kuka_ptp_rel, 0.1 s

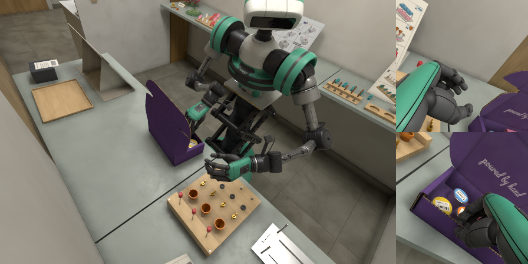R joints 33 13 -55 121 -11 -99 54, 442 21 880, 18 0 -98, 98 0 18, 0, tips 16 43 123, 22 56 126, 4 56 124, -13 57 121, -27 53 109. L joints 8 46 3 108 97 -33 24, 555 238 991, 30 -91 -29, -95 -26 -17, 26, tips 15 -26 125, 21 -67 125, 4 -67 126, -12 -68 122, -27 -70 109. Torso joints 238. Base. Camera 912 479 1574, -51 -46 -73, -75 66 11

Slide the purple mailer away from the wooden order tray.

R: PTP_REL {A1 -0.16, A2 0.88, A3 0.32, A4 0.70, A5 1.22, A6 1.14, A7 -1.05}
R: GRIP(0.3)
L: PTP_REL {A1 0.00, A2 0.02, A3 -0.03, A4 0.04, A5 -0.05, A6 0.03, A7 0.06}
L: GRIP(25.9)
